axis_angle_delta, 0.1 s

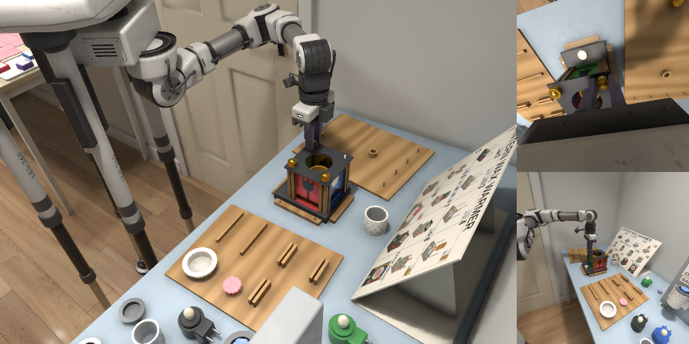R 631 -69 145, 0 0 -100, 52 85 0, 22. Base. Camera 647 -860 754, -15 73 -66, 99 13 -8

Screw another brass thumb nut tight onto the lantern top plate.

position: -0.1 0.0 0.1; rotation: 0.00 0.00 -1.00 17.0; gripper: 3.3
base: 0.0 0.0 0.0
